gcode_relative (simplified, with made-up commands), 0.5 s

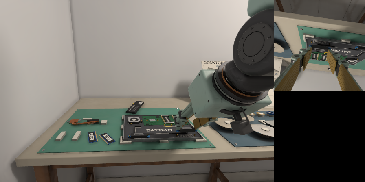R 573 -365 65, 0 -71 -71, 100 0 0, 53. Base. Camera 781 57 288, -7 -97 -25, -100 6 1

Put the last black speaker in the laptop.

G91 G1 X-0.3 Y0.2 Z-4.0 A0.0 B0.0 C0.0 S43.9
